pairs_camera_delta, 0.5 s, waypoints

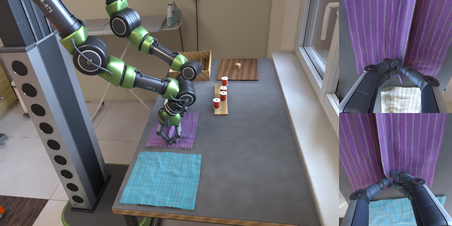R 11 112 1125, 11 83 55, 98 2 -21, 0, tips 0 -17 143, 12 -4 144, -12 -5 144. L 44 9 1273, 11 83 55, -98 -2 21, 0, tips 0 15 143, 12 2 144, -12 1 144. Base. Camera 729, -11 -83 -55

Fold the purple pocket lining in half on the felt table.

R: position x=-5 y=-26 z=-14 rotation rx=-0.4 ry=+0.6 rz=-0.7 thumb thumb_x=+0 thumb_y=+15 thumb_z=-6 index index_x=+0 index_y=-11 index_z=-6 middle middle_x=+0 middle_y=-11 middle_z=-6 | L: position x=-7 y=-24 z=-14 rotation rx=+0.1 ry=+0.5 rz=-0.8 thumb thumb_x=+0 thumb_y=-15 thumb_z=-6 index index_x=+0 index_y=+11 index_z=-6 middle middle_x=+0 middle_y=+12 middle_z=-6 | base forward=+0 left=+0 turn_left=+0.0
